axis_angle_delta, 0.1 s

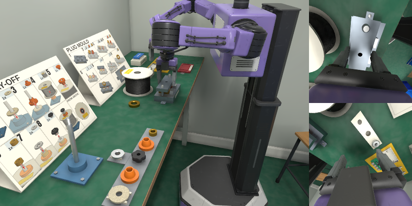R 408 -244 105, 0 0 -100, 72 -70 0, 94. L 351 -14 71, 0 0 -100, -97 24 0, 64. Base. Camera 340 1093 553, 6 -88 -48, -100 -6 -1

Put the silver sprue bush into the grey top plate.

right position: 0.1 -0.1 0.0; gripper: 5.4
left position: 0.0 0.0 0.0; rotation: 0.58 0.64 -0.51 0.1; gripper: 7.1
base: 0.0 0.0 0.0
